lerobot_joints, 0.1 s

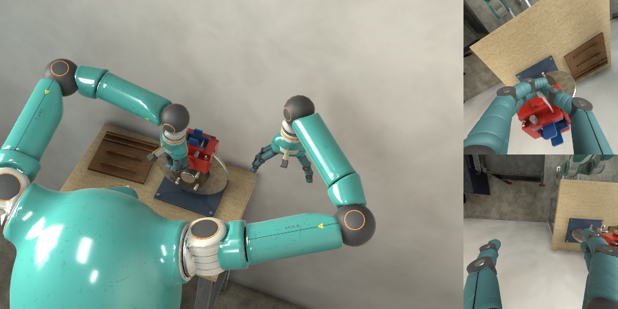R joints 88 100 -55 115 112 -101 -49, 358 -366 351, 0 0 -100, 0 100 0, 126, tips 0 -75 146, 12 74 147, -12 74 147. L joints 114 27 -77 104 -85 88 153, 365 -67 264, 17 4 -98, 59 79 14, 0, tips 0 8 144, 12 3 142, -12 -12 147. Torso joints 475. Base. Camera -690 -316 1612, 64 5 -76, 21 -97 11
{"right_j1.pos": 87.6, "right_j2.pos": 99.7, "right_j3.pos": -54.8, "right_j4.pos": 115.5, "right_j5.pos": 112.4, "right_j6.pos": -100.6, "right_j7.pos": -49.1, "right_grip.pos": 100, "right_thumb_x.pos": 0.0, "right_thumb_y.pos": -74.9, "right_thumb_z.pos": 145.6, "right_index_x.pos": 11.5, "right_index_y.pos": 73.6, "right_index_z.pos": 146.7, "right_middle_x.pos": -11.5, "right_middle_y.pos": 73.6, "right_middle_z.pos": 146.7, "left_j1.pos": 113.6, "left_j2.pos": 27.1, "left_j3.pos": -77.2, "left_j4.pos": 104.0, "left_j5.pos": -85.4, "left_j6.pos": 88.5, "left_j7.pos": 153.4, "left_grip.pos": 0, "left_thumb_x.pos": 0.0, "left_thumb_y.pos": 8.0, "left_thumb_z.pos": 143.7, "left_index_x.pos": 11.5, "left_index_y.pos": 2.5, "left_index_z.pos": 141.9, "left_middle_x.pos": -11.5, "left_middle_y.pos": -12.4, "left_middle_z.pos": 146.9, "t1.pos": 474.7, "forward.pos": 0.0, "left.pos": 0.0, "turn_left.pos": 0.0}

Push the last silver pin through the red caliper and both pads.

{"right_j1.pos": 87.6, "right_j2.pos": 99.6, "right_j3.pos": -54.8, "right_j4.pos": 115.3, "right_j5.pos": 112.3, "right_j6.pos": -100.7, "right_j7.pos": -49.1, "right_grip.pos": 100, "right_thumb_x.pos": 0.0, "right_thumb_y.pos": -74.9, "right_thumb_z.pos": 145.6, "right_index_x.pos": 11.5, "right_index_y.pos": 73.6, "right_index_z.pos": 146.8, "right_middle_x.pos": -11.5, "right_middle_y.pos": 73.6, "right_middle_z.pos": 146.8, "left_j1.pos": 113.4, "left_j2.pos": 27.1, "left_j3.pos": -77.4, "left_j4.pos": 102.6, "left_j5.pos": -85.8, "left_j6.pos": 88.4, "left_j7.pos": 152.2, "left_grip.pos": 0, "left_thumb_x.pos": 0.0, "left_thumb_y.pos": -9.9, "left_thumb_z.pos": 134.2, "left_index_x.pos": 11.5, "left_index_y.pos": 10.3, "left_index_z.pos": 137.0, "left_middle_x.pos": -11.5, "left_middle_y.pos": 14.8, "left_middle_z.pos": 131.9, "t1.pos": 474.7, "forward.pos": 0.1, "left.pos": 0.0, "turn_left.pos": 0.0}
